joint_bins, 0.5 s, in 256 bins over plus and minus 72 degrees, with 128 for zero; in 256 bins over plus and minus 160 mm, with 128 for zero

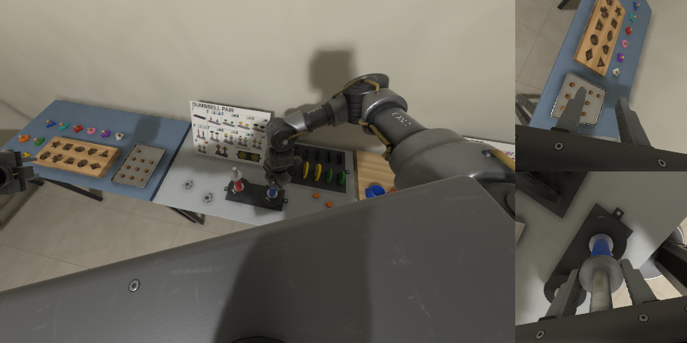R joints 73 22 -110 111 -71 -24 65, 389 -157 191, 0 0 -100, -93 -38 0, 51. L joints 79 83 -92 106 -41 -34 1, 538 609 393, 65 28 -71, 76 -25 60, 40. Torso joints 930. Base. Head -14 62. Camera 113 -16 860, 46 -11 -88, -24 -97 0

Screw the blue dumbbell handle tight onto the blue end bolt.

129 128 126 128 130 128 230 96 128 128 128 128 128 128 128 93 129 128 128 128 128 128
